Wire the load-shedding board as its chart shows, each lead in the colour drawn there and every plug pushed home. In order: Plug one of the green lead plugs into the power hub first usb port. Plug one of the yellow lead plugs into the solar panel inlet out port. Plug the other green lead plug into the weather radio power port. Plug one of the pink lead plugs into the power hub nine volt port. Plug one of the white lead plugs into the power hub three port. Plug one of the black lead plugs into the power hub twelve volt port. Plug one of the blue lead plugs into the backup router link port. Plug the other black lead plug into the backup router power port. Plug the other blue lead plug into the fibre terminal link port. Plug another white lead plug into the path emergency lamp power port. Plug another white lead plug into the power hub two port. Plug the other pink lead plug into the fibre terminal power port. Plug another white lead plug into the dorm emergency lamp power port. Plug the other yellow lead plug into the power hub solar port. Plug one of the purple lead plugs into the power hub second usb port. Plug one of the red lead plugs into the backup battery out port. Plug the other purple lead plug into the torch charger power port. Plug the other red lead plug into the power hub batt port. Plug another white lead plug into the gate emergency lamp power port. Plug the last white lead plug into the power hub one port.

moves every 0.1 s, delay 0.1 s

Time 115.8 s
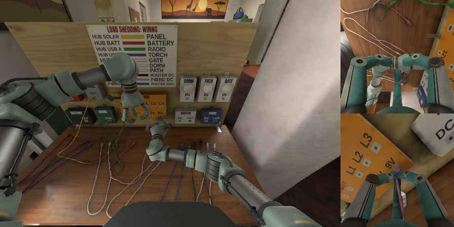C536 R484617393501500600518598499001t500491646i507504645m492504645e548607308 L461585355500600500449499586026t500521632i518490632m481490632e406537312 E500536

R502498512
hold
R502498507
R502498504
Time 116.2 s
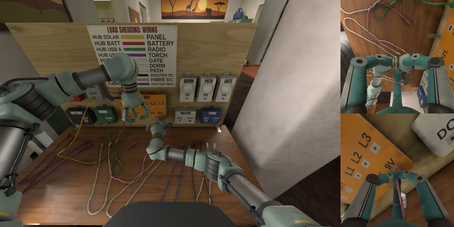C536 R484617395501501600518598499001t500491646i507504645m493504645e547606309 L461585355500600501449499586026t500521632i518490632m481490632e406538313 E500536

R502498501
R502498498
R502498496
hold
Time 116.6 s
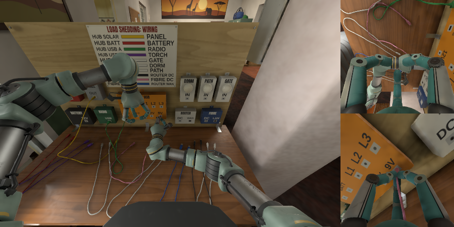C536 R484617393501501600518598499001t500491646i507504645m493504645e548606307 L461585355500600500449500586026t500521632i518490632m481490632e407538312 E500536

hold
R501498497
hold
hold
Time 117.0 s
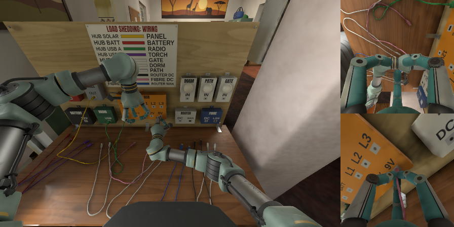C536 R484617393501500600518598499001t500491646i507504645m492504645e548606307 L461585354500600500449500586026t500521632i518490632m481490632e406537311 E500536

hold
hold
R501498498t500511493i486492490m514492490
R501499499t500500497i498498496m503499496
R501499500t500489500i510506500m491506500
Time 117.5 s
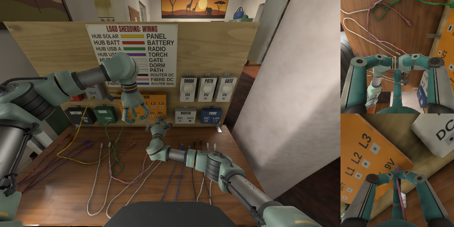C536 R484617393501500600518598499002t500490645i507504645m492504645e548606307 L461585354500600500449500586026t500521632i518490632m481490632e406537311 E500536

R500497498t500486502i514508502m487508502
R500492489t500486503i515509503m486508503
R501486479t500493501i508505502m492504502
R506477467t500498500e516505498
